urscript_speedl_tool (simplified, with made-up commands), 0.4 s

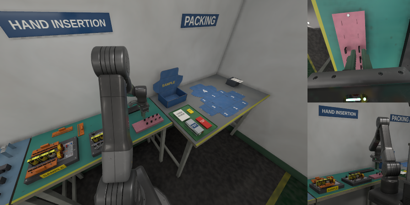R -83 611 605, -1 100 0, -51 0 86, 13. Base. Camera 701, 0 62 78, 100 0 0

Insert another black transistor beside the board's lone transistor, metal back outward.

speedl(in_tool([-0.023, 0.002, 0.047, 0.00, 0.00, 0.00]), a=5)
rq_move(224)
set_base([0.000, 0.000, 0.000])
